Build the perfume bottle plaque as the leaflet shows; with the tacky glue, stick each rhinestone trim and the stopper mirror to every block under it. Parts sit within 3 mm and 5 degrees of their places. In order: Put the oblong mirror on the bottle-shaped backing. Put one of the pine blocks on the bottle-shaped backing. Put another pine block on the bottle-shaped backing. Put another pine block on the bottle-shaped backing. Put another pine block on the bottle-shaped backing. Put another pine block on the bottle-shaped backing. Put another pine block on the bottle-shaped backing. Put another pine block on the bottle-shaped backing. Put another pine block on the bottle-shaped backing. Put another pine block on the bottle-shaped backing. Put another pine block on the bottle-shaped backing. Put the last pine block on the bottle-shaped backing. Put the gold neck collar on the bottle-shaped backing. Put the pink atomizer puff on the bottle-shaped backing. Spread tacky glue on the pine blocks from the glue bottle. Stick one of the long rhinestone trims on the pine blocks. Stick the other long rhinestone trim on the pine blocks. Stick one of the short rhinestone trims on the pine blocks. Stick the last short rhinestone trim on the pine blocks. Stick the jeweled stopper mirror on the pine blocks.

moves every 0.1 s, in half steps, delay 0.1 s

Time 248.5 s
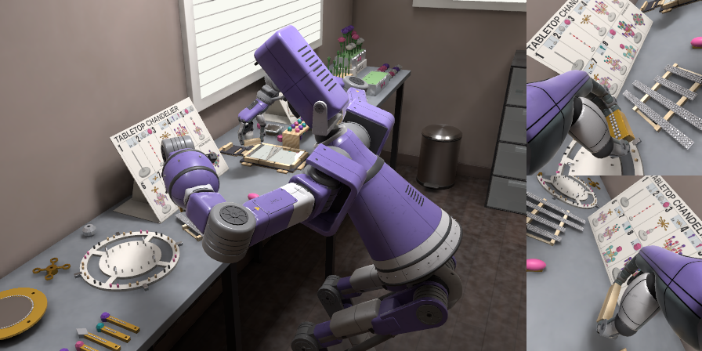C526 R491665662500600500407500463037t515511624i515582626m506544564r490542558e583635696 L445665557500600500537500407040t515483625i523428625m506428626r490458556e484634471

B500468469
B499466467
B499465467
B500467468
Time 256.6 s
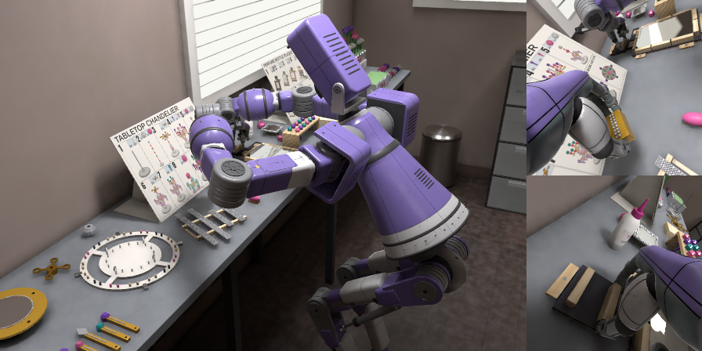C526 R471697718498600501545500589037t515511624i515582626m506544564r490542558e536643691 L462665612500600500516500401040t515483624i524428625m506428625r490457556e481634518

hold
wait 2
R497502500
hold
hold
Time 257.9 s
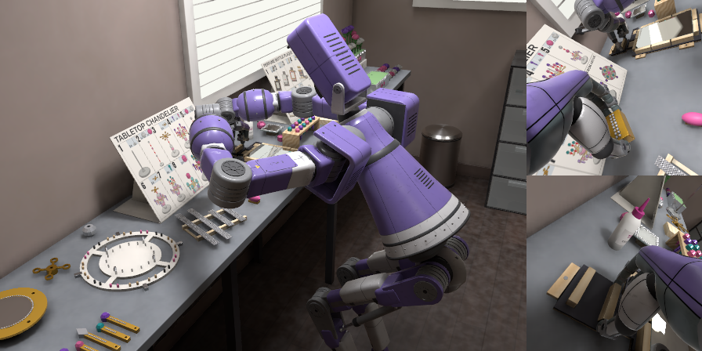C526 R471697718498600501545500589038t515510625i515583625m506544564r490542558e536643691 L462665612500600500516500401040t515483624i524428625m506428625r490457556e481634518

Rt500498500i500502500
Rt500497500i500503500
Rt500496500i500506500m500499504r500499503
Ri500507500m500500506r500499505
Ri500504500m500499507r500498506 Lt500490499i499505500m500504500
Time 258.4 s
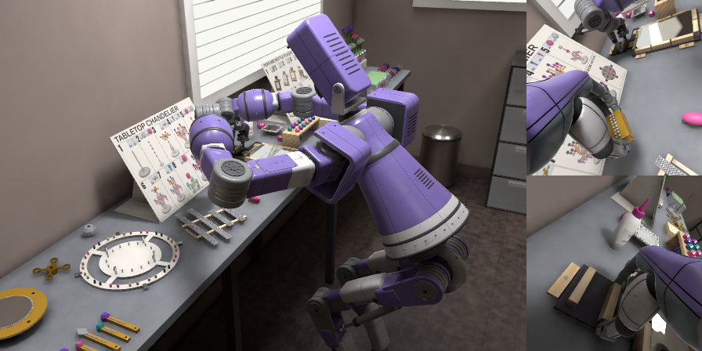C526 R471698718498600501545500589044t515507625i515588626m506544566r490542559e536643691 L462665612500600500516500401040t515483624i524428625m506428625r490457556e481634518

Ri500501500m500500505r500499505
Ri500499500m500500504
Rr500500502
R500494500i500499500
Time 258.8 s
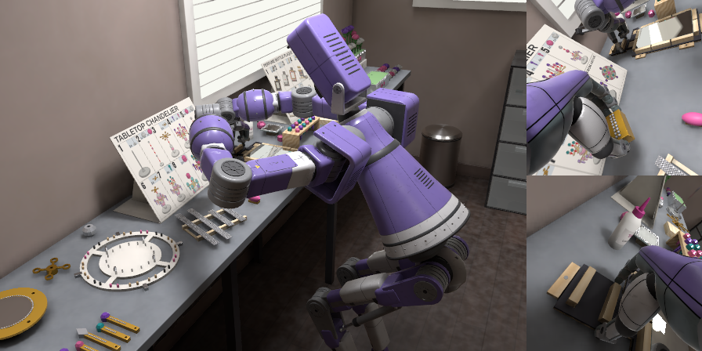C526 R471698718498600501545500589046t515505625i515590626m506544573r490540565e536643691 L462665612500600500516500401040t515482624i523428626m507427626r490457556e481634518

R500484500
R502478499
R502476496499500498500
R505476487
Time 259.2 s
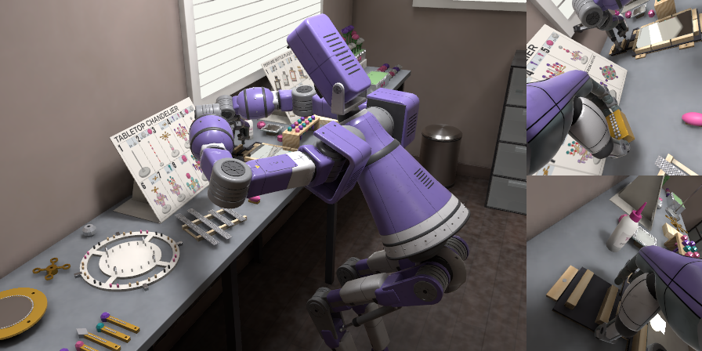C526 R471694718498600501545500589046t515505625i515589625m506544574r490540566e536641691 L462665612500600500516500401040t515482624i523428626m507427626r490457556e481634518

R509476474498498497500
R510482476
R505492487499500498500
hold
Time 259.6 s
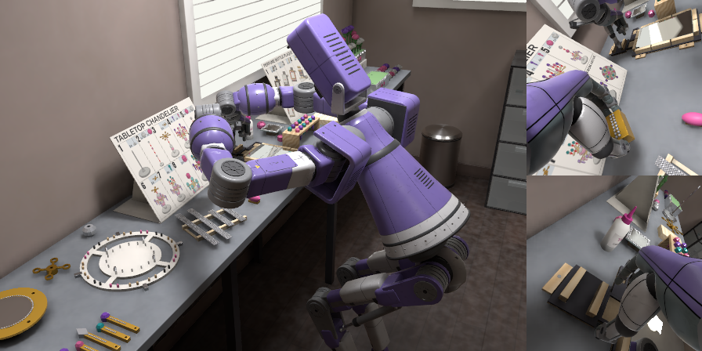C526 R473690714499600500545500589046t515505625i515589625m506544574r490540566e537639692 L462665612500600500516500401040t515482624i523428626m507427626r490457556e481634518

hold
R500500500
R504492499500490500500 L503502515500502500500
R513476498500472500500e534476537 L508508546501508502500
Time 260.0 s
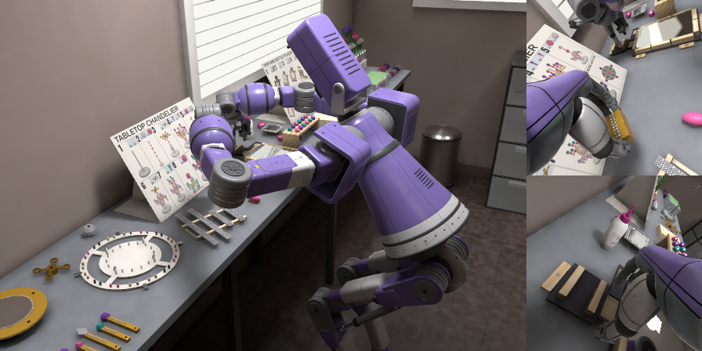C526 R473690713500600500544500590046t515505625i515589625m506544574r490540566e538638693 L462665612500600500516500401040t515482624i523428626m507427626r490457556e480634518

R526464499500456500500e558466557 L514514574502512503500
R535460497499446498500e572466562 L518518590502516503500
R539460496499440498500e580468560 L518520598502518503500
R544464496500438500500 L519520602504518505500
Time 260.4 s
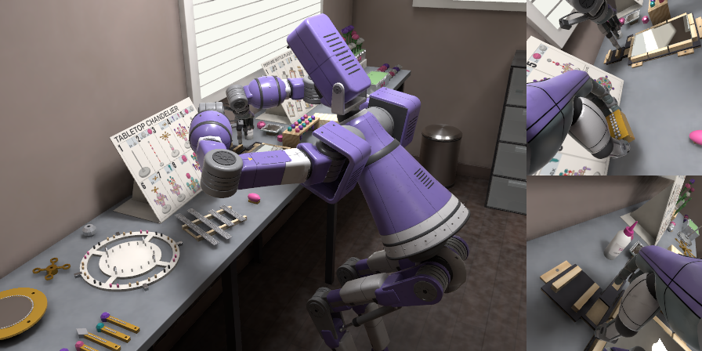C526 R479682713500600500510500599046t515505625i515589625m506544574r490540566e552631706 L465668629499600501506501400040t515482624i523428626m507427626r490457556e472631533

R550472494498440501500 L521520601504518505500
R553476492497440500500 L520520599503516505500
R556478492499438498500 L519520602503518505500e481494600
R559482492499438498500 L519520602503518505500e486496601
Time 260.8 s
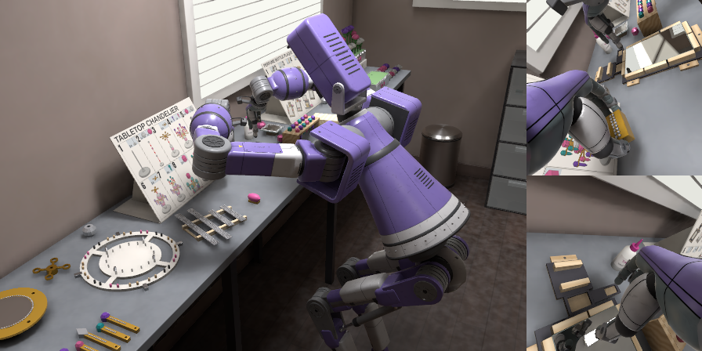C526 R490676711500600500465500594046t515505625i515589625m506544574r490540566e572629716 L469673651496600503493503400040t515482624i523428626m507427626r490457556e466629554

R559484492499440498500 L519520602503518505500e493502596
R559484492499438498500 L517520603503518505500
R557484494497440500500e601510514 L518518600503516505500
R557484494497440500500e598506506 L518520600502516503500
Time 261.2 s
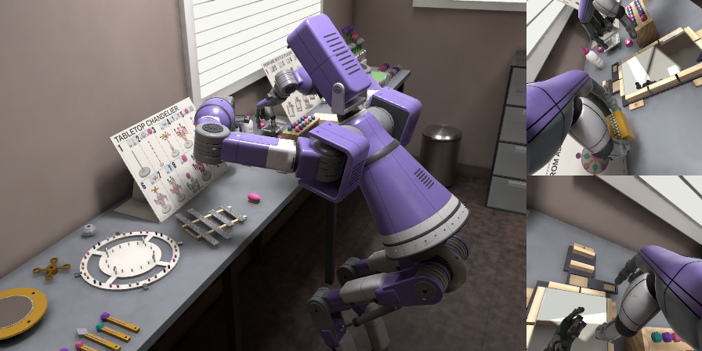C526 R503672710500600501426500568046t515505625i515589625m506544574r490540566e594631721 L473677673493600505479504402040t515482624i523428626m507427626r490457556e466631576

R560484494498438501500 L519520602503518505500
R560484494498440501500 L518520600503518505500
R559484492499440498500 L518522600503518505500
R557484494499440498500 L517522599503518505500
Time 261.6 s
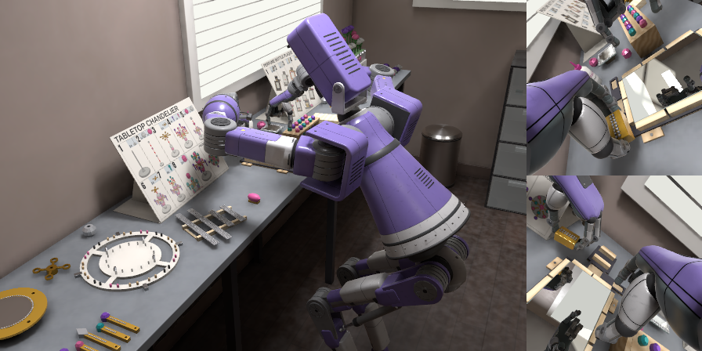C526 R516669708500600501404499528046t515505625i515589625m506544574r490540566e613634720 L477682695492599507466504406040t515482624i523428626m507427626r490457556e472637599

R553484494497442500500 L514528588503516505500e552526593
R548486495497448500500 L512536572503512505500e549526575
R535490497499464498500 L507530544502508503500t501491499i499505499m500505498e535522546
R516494498499484498500 L500516517e516510516
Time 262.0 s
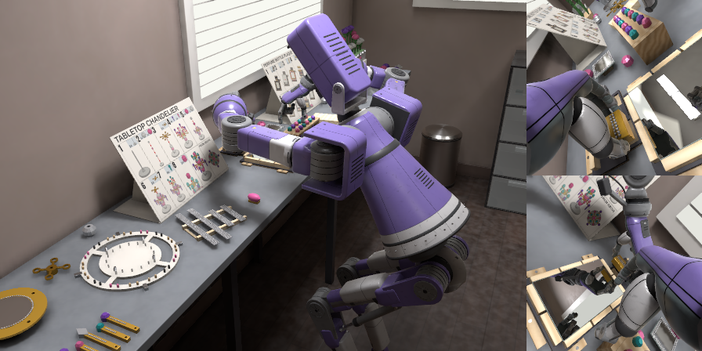C526 R527665707499600501401499488046t515505625i515589625m506544574r490540566e622636718 L481689713490599510456504410040t515482624i523428626m507427626r490457556e482642616

hold
hold
hold
hold
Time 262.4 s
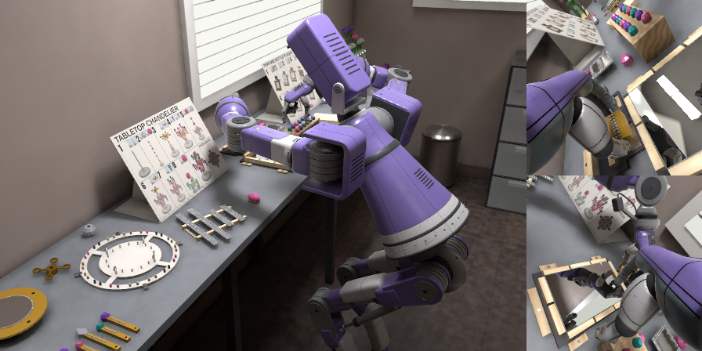C526 R528665706500600500401500484046t515505625i515589625m506544574r490540566e623636718 L480689714490599510455505411040t515483625i523428626m507428625r490457556e483642616

hold
L497498500
hold
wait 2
L498504501503500498500
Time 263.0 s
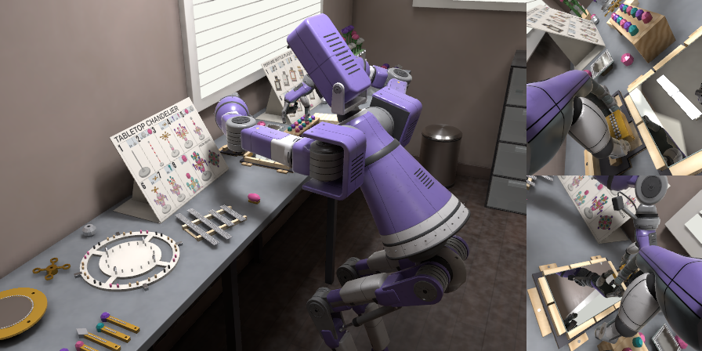C526 R528665706500600500401500484046t515505625i515589625m506544574r490540566e622636718 L480689714490599510455505411040t515483625i523428626m507428625r490457556e483642616

L497508500505500497500
L497510500505500497500
L498510501506500498500
L498514501
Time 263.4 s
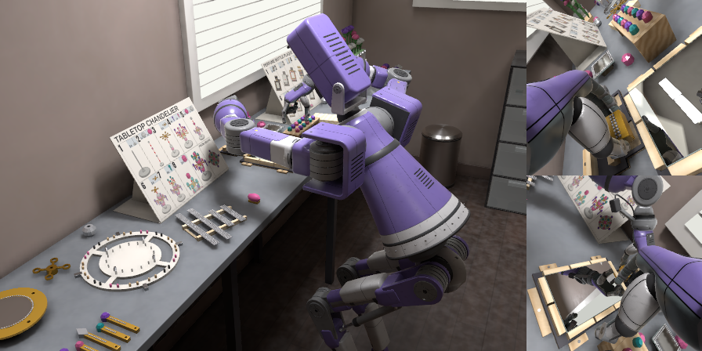C526 R528665706500600500401500484046t515505625i515589625m506544574r490540566e622636718 L480691714492599514455509411040t515483625i523428626m507428625r490457556e481645614

L498516501501500502500
L498514501
L498512501501500502500
L498510501
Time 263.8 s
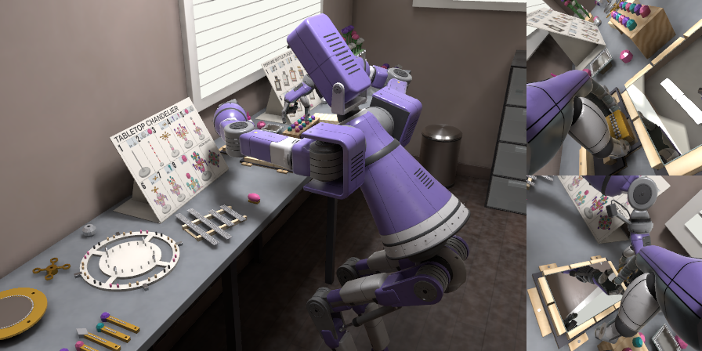C526 R528665706500600500401500484046t515505625i515589625m506544574r490540566e622636718 L479695714491598515455510411040t515483625i523428626m507428625r490457556e481647614

L498508501
L500504500
L499502498
L498500497
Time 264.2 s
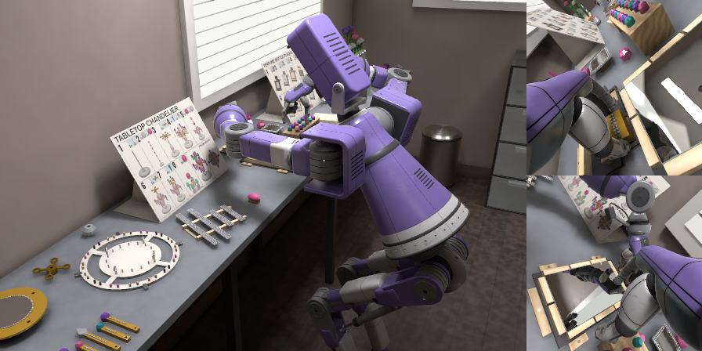C526 R528665706500600500401500484046t515505625i515589625m506544574r490540566e622636718 L479695714491598515455510411040t515483625i523428626m507428625r490457556e481647614

hold
L500500500495500503500
L500502500491500504500
L501502502489500505500
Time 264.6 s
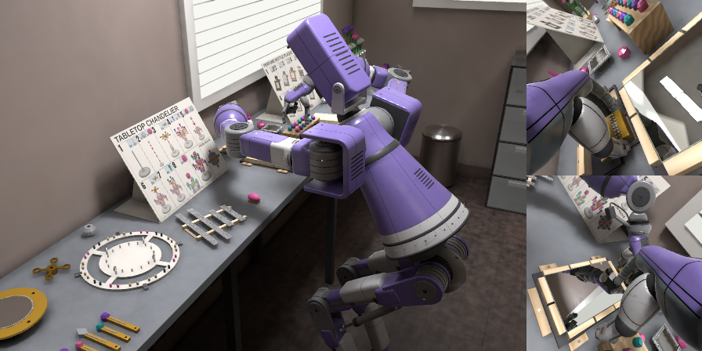C526 R528665707500600500401500484046t515505625i515589625m506544574r490540566e622636718 L479696714489599511455505411040t515483625i523428626m507428625r490457556e482647616

L501502502489498505500
L501502502492500503500
L500500500496500498500
L500500500497500492500
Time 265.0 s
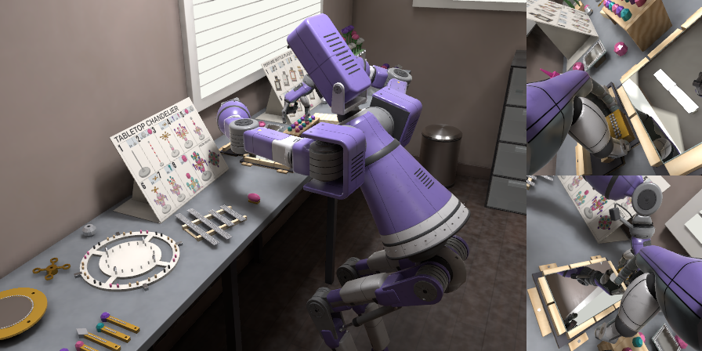C526 R528665706500600500401500484046t515505625i515589625m506544574r490540566e622636718 L479696714489599506455501411040t515482625i523428626m507428625r490457556e485646619

L497502502495500489500
L497502502493500487500
L498502501493500487500
hold
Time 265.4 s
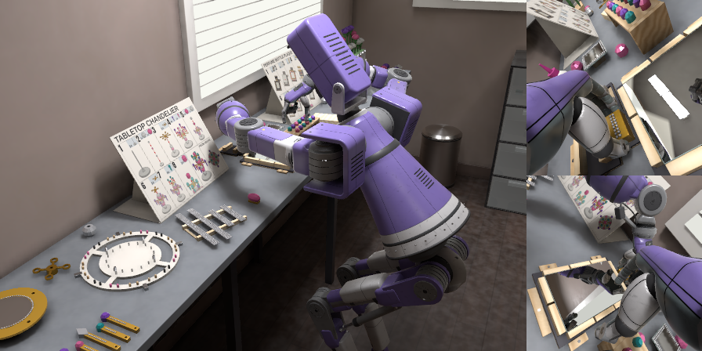C526 R528665706500600500401500484046t515505625i515589625m506544574r490540566e622636718 L479696715497600502455501411040t515482625i523428626m507428625r490457556e490647624

hold
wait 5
Lt500495499i500503499m500502499
Lt499500500i500501500m500501500
Lt500501500i500499500m500499500
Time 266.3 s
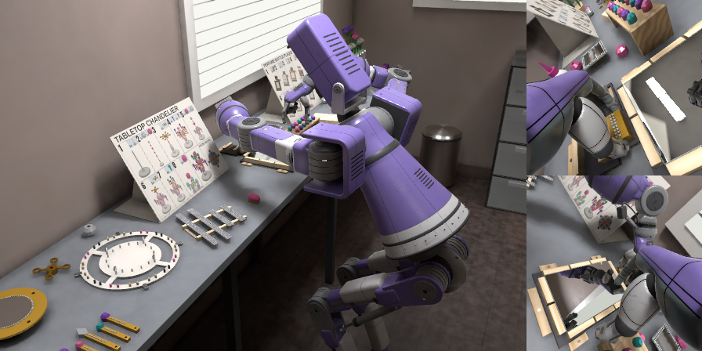C526 R528665706500600500401500484046t515505625i515589625m506544574r490540566e622636718 L479696715498600502455501411041t515484625i523427626m507427625r490457556e491647624

Lt500501500i500498500m500498500
Lt500502500i500497500m500497500
Lt500503500i500497500m500497500
Lt500505500i500493500m500494500r500502504
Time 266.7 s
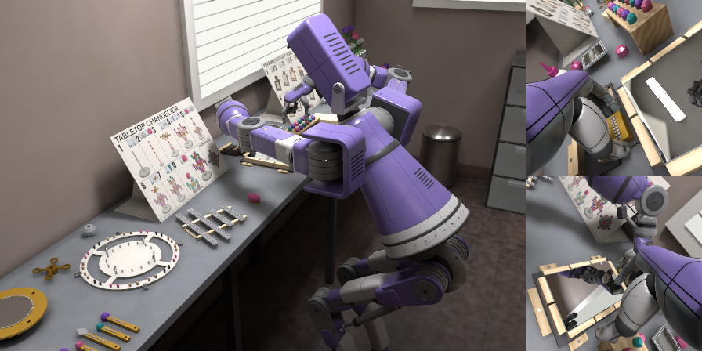C526 R528665706500600500401500484046t515505625i515589625m506544574r490540566e622636718 L479696715498600502455501411046t515486625i523424626m507424625r490457556e491647624

Lt500502500r500503506
Li500496500r500503507
Lr500501506
L500496500r500500504
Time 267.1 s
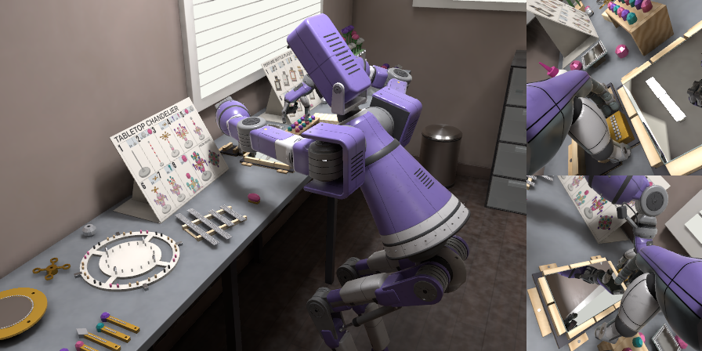C526 R528665706500600500401500484046t515505625i515589625m506544574r490540566e622636718 L479696715498600502455501411053t514488625i523419626m507419625r490460563e491647624

L500486500
L499476498499500498500r500500501
L494474499r500500501
L484476499499500498500
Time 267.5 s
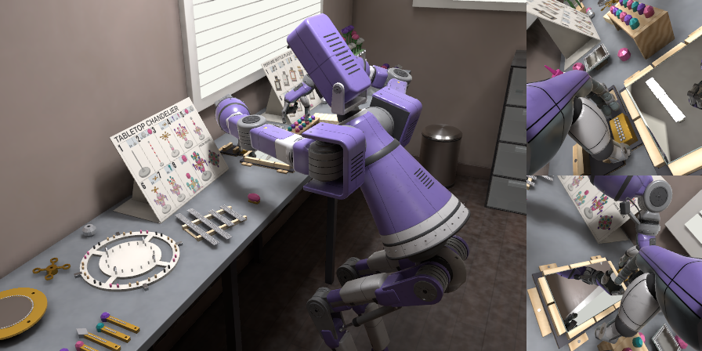C526 R528665706500600500401500484046t515505625i515589625m506544574r490540566e622636718 L478692714498600502455501411053t514488625i523419626m507419625r490460566e492644625

L473478493498500497500
L477484489
hold
hold
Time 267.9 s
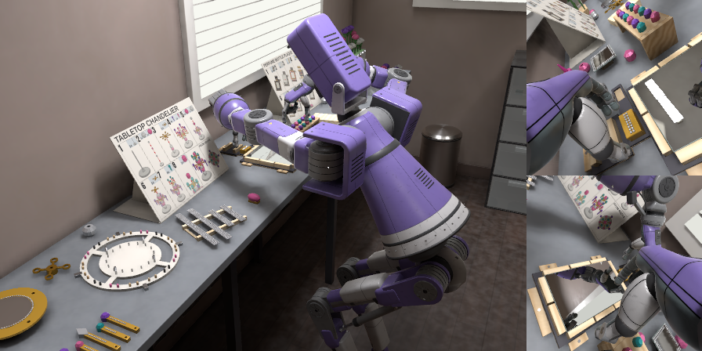C526 R528665706500600500401500484046t515505625i515589625m506544574r490540566e622636718 L474689713500600501455501411053t514488625i523419626m507419625r490460566e496642628

L500500500
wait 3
Rt500498500i501502500m500500504
Rt500493501i504508501m499505523
Rt500487500i506511500m498522542
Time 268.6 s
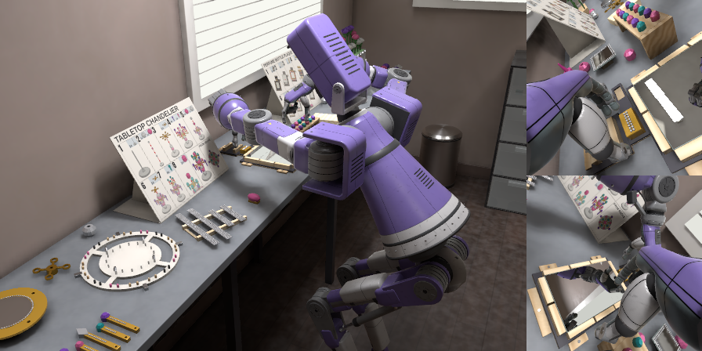C526 R528665706500600500401500484051t515502625i516593626m507544582r490540566e622636718 L474689713500600501455500411053t514488625i523419626m507419625r490460566e496642628

Rt501486498i506511499m498554544
Rt501490498i505509498m498551527
Rm503539508
Rm503517500
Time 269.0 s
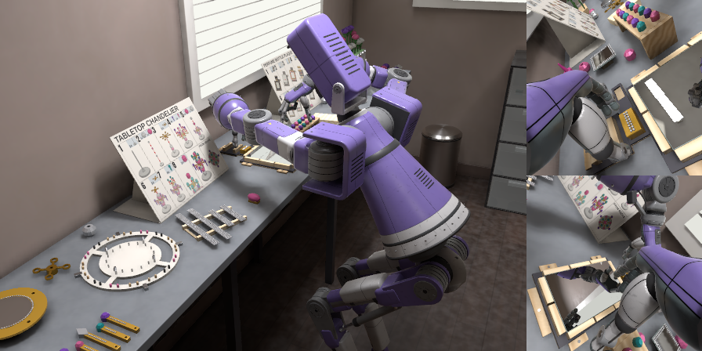C526 R528665706500600500401500484096t515489623i523605625m504594626r490540566e622636718 L474689713500600501455500411053t514488625i523419626m507419625r490460566e496642628

hold
Rt500503501i500499500m501500500
R493504487500496500500t500510501i500494501m500493500 L497488495500498500500
R485508469500490500500t500515501i500489501m500488500 L494472482500494500500
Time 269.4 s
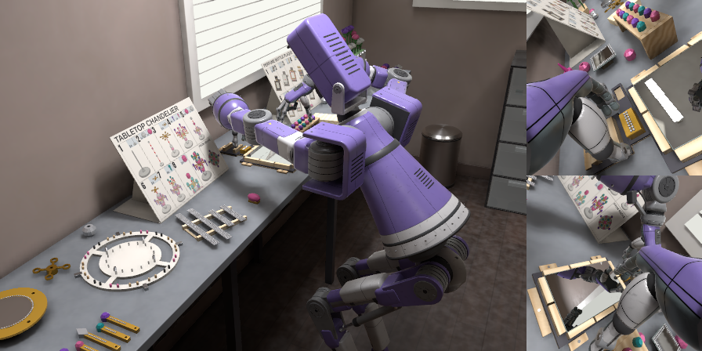C526 R528665706500600500401500484096t515489624i523605624m507604625r490540566e622636718 L474689713500600500456500410053t514488625i523419626m507419625r490460566e494642627

R478510456500486500500t499513501i500486501m500489500 L492462469500492500500
R471512442500484500500t499511500i500488500m500488500 L491460450500488500500
R466516428500480500500t500512500i500489500m500488500 L492460434500486500500
R461518418500476500500t500511500i500489500m500488500e441486510 L489466417499484498500e432476391
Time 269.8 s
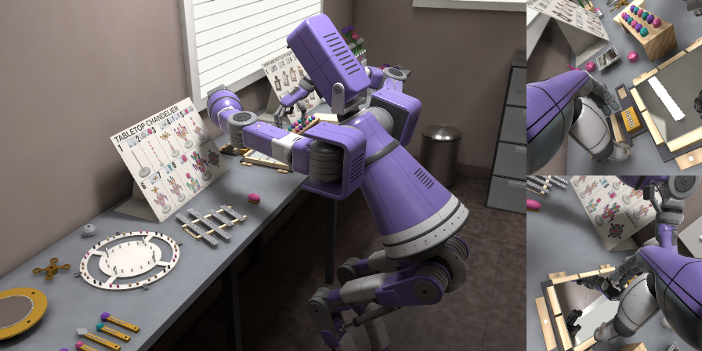C526 R521668693500600500404500471064t515508625i523587625m507587626r490540566e614635720 L472679702499600500464500407053t514488625i523419626m507419625r490460566e478638609

R457520413500474500500t500511500i500488500m500488500e433484509 L488476405500484497500e441476390
R457520410500474500500t500499500i500497500m500497500e424492508 L489484399500484497500
R457522405498472501500t500504499i500499499m500498499r500500499e416492503 L489484395499482498500
R456522408498472501500t500500499i500498500m500497500r500500501 L488486398499482498500
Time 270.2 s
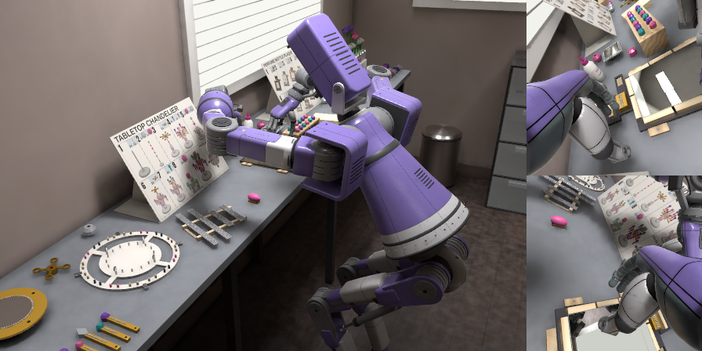C526 R512673674500600500412501452049t515515625i523579625m507579625r490540566e597633722 L470675681499600501477500403053t514488625i523419626m507419625r490460566e467634585

R456520408500474500500t500504500i500495500m500495500 L487484399499484498500
R455522407500474500500t500504500r500500501 L485486397499484498500
R456520408498472501500t500502500i500499500m500499500 L485484397499484498500e500490394
R456522408498472501500t500507499i500498500m500497499r500500497 L487484396499484498500e508488398
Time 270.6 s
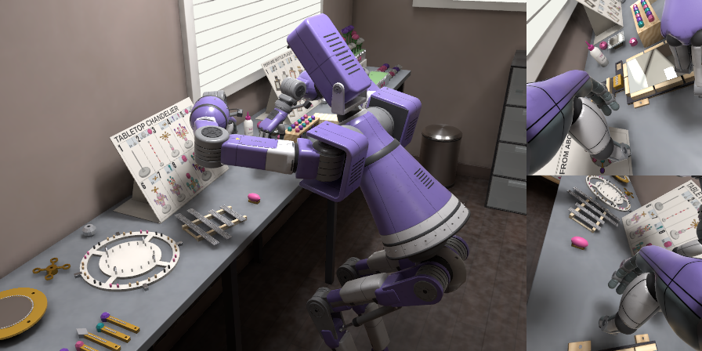C526 R504677656501600500422501437040t515519624i523575625m507574625r490540567e576633718 L467672662500600501488501401053t514488625i523419626m507419625r490460566e465632561

R456520408500474500500t501500500i500499500m500499500r500500499 L488484398497484500500
R456522408500474500500t500504500i500497500m500497500r500500499e408504458 L485486397497482500500
R456526408498474501500t500498500i501500500m500501500r500500501 L485486397499482498500
R459528416500474503500t500499500m500501500 L485484397499482498500
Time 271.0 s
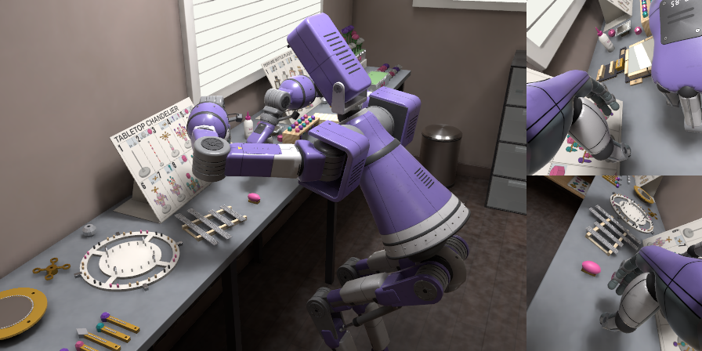C526 R494681636501600500436501423035t515522624i523573625m506572625r490540565e555635709 L464669639500600501501501400053t514488625i523419626m507419625r490460566e470633539

R467528433500478503500i500501500 L486484402498484501500
R477522455500486500500 L487486406498484501500
R489512478500494500500 L489488417499486498500
L494492443499490498500
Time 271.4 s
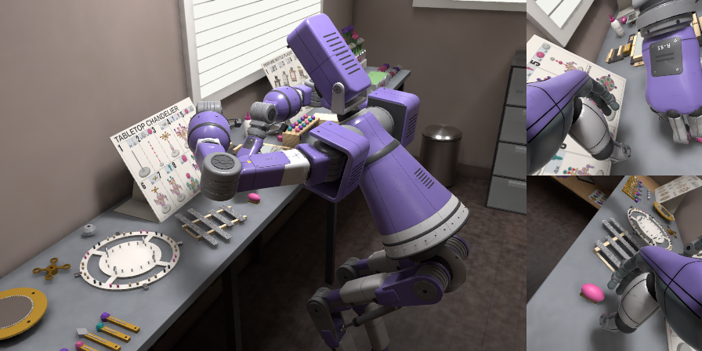C526 R488687623501600500448501415037t515521624i524574625m507573625r490540566e545638701 L462666618499600501514501401053t514488625i523419626m507419625r490460566e478636521

L498496477
hold
hold
hold
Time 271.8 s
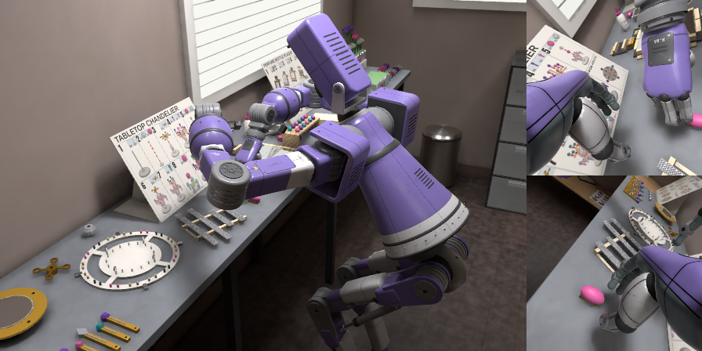C526 R488687623500600500448500415037t515521624i524574625m507573625r490540566e546639702 L461665613500600500517500401053t514488625i523419626m507419625r490460566e480636519

R506516478500498500500
R512532459e481506484
R512536465e485508486 Le502496499
R506532481e493512493
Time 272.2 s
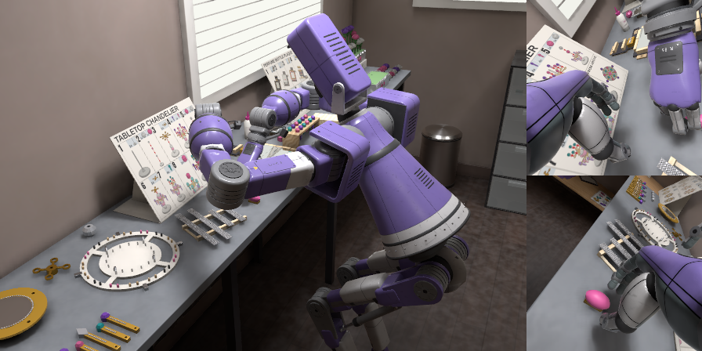C526 R489691618501600500449501414038t515521624i524574625m507573625r490540566e543640699 L461665613500600500517500401053t514488625i523419626m507419625r490460566e480636519

R503532493e498516497
R500530497e499516498
R499516498e500510500
R500506500e501504502
